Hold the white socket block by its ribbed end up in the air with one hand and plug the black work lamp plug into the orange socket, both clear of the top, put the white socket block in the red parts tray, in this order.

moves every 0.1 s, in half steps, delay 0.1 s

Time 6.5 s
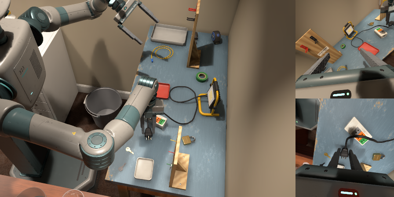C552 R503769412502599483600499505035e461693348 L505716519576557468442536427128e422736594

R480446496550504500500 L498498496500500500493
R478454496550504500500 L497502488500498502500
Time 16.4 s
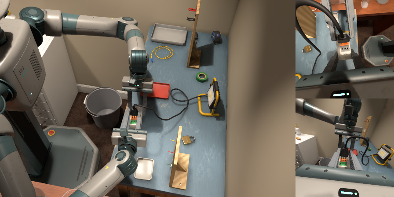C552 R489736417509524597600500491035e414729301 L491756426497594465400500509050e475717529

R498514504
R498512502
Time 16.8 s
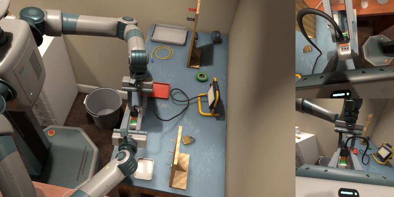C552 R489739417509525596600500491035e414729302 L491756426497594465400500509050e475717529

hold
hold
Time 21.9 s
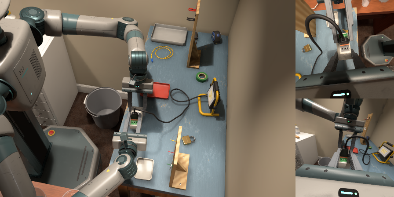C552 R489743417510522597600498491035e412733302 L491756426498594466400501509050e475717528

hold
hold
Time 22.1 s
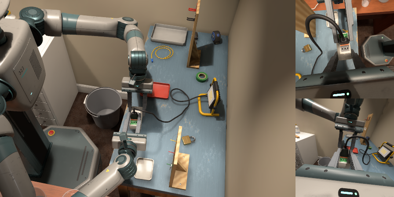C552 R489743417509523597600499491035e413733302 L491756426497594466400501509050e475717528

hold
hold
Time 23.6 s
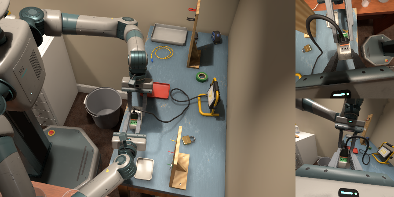C552 R489743417510522597600498491035e412733303 L491756426497594466400500509050e475717528

R498504502498500502500
hold
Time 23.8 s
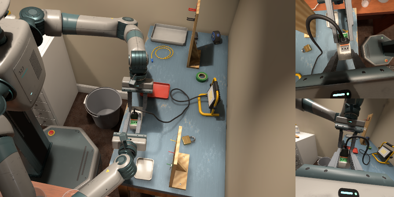C552 R489743417510522597600499491035e412733303 L491756426497594466400500509050e475717528

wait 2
R498500504
R498496504
R498490504496500500500
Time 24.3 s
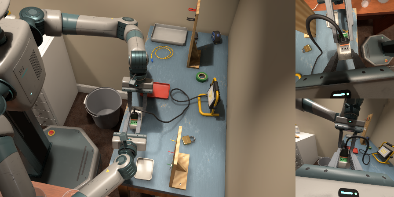C552 R489743417510522597600499491035e412733303 L491756426497594466400500509050e475717528

R498488502
hold
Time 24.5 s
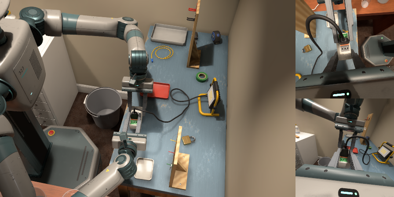C552 R489743417510523597600499490035e413733302 L491756426497594465400500509050e475717528

R498492502
hold
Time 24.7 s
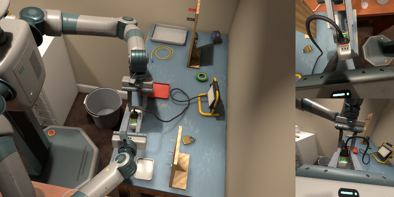C552 R489742417510524597600499490035e413732302 L491755426497593464400500509050e475717529

hold
hold
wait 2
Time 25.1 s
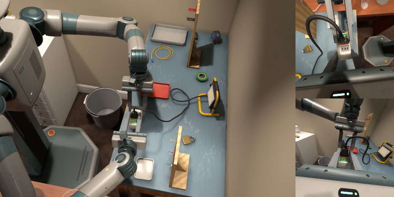C552 R489742417510524597600499490035e413732302 L491755426497593464400500509050e475717529

R500506502504500506500
R502516502505500510500
R498518502504500498500
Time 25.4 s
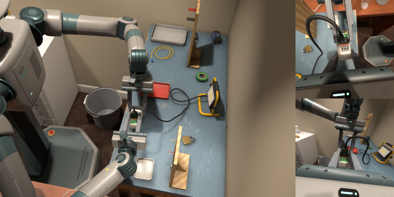C552 R489742417509524597600499491035e413732302 L491755426497593464400500509050e475717529

R494512502499500484500
R494508502498500494500
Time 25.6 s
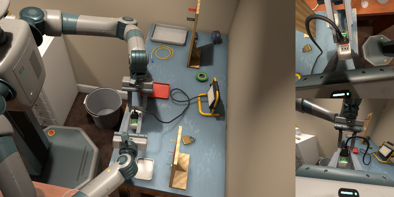C552 R489743417509522597600502491035e413734303 L491756426497594466400500509050e475717528

R498506502499500510500
R498506502498500504500
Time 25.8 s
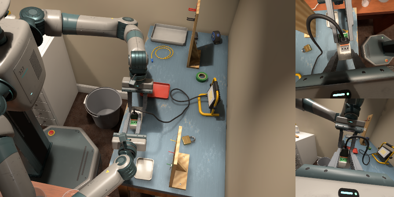C552 R488744417510521597599497490035e412734303 L491756426498594466400501509050e475717528

R496508504497500490500
R496508504496500496500
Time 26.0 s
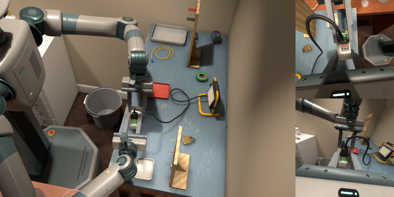C552 R489744417509521597600500491035e412734303 L491756426497594466400500509050e475717528

R500506502499500510500
R498506502498500504500
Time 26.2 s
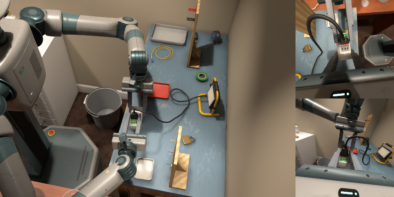C552 R488744417510521597600497490035e412734303 L491756426498594466400501509050e475717528

R496508504497500490500e500498500
R496508504496500496500
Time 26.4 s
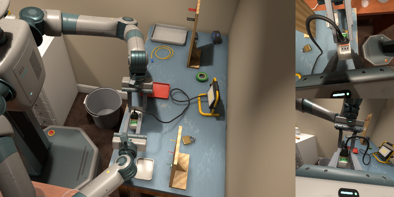C552 R489744417509521597600500491035e412734303 L491756426497594466400500509050e475717528

R500506502499500512500
R498506502498500504500
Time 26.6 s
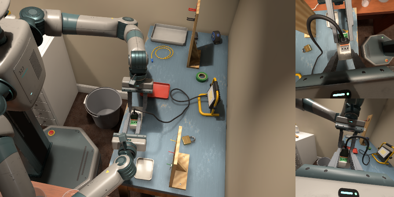C552 R488744417510521597599497490035e412734303 L491756426498594466400501509050e475717528

R496508504497500490500
R496508504496500496500
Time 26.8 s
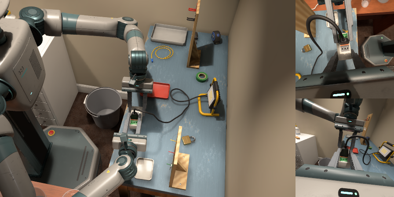C552 R489744417509521597600500491035e412734303 L491756426497594466400500509050e475717528

R498506502499500510500
R498506504498500504500
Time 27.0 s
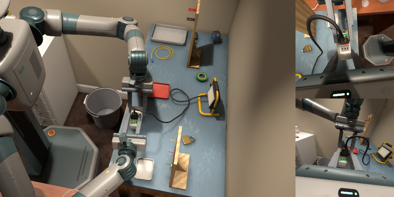C552 R488744417510521597600497490035e412734303 L491756426498594466400501509050e475717528

R496508504497500490500
R498508504496500498500
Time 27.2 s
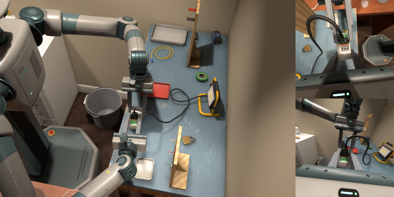C552 R489744417509521597600500491035e412734303 L491756426497594466400500509050e475717528

R500508502499500512500
R498506502497500508500
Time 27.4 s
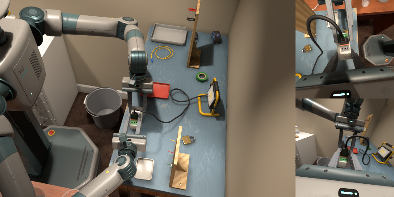C552 R488744417510521597600497490035e412734303 L491756426498594466400501509050e475717528

R496508504496500494500
R496506504497500490500
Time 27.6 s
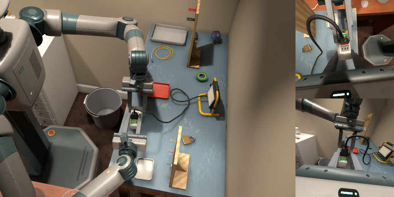C552 R489744417509521597600501491035e412734303 L491756426497594466400500509050e475717528

R496506504498500496500
R498506504498500502500
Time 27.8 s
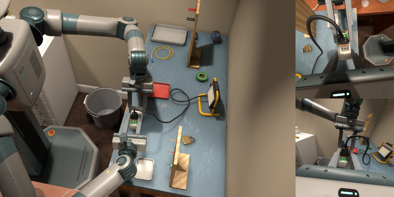C552 R489744417510521597600498490035e412734303 L491756426498594466400501509050e475717528

hold
hold
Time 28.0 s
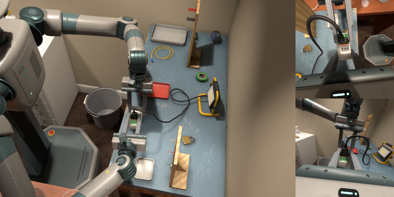C552 R488744417510521597600498490035e412734303 L491756426498594466400501509050e475717528

hold
hold
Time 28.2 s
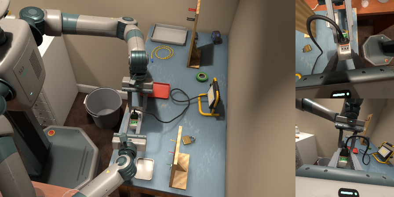C552 R489744417510521597600498490035e412734303 L491756426497594466400500509050e475717528

R496500502
R498496502
R498492504
